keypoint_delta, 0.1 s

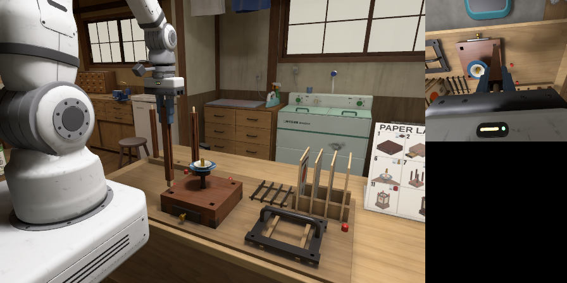R -140 164 749, -1 100 1, -88 -1 48, 19. Base. Camera 482, 0 30 95, 100 2 0

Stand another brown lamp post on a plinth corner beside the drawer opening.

R500510496484501508518501489 B500500500
